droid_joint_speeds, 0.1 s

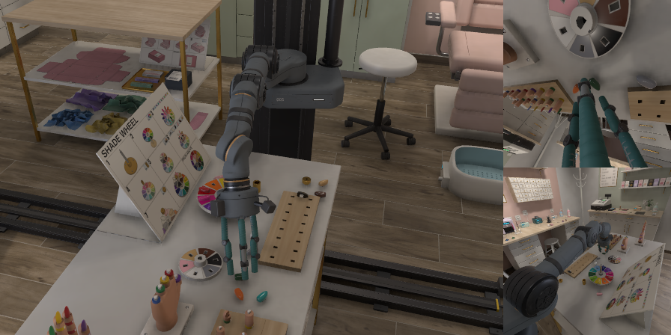R joints 37 -29 75 32 -1 51 54, 846 -144 47, 49 8 -87, -86 -12 -50, 52. Torso joints 703. Base. Camera 1769 -139 985, -82 1 -57, 1 100 1

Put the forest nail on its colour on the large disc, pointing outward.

[0.01, -0.01, -0.01, 0.01, 0.00, -0.01, 0.01, 0.59, 0.000, 0.000, 0.000, 0.00]
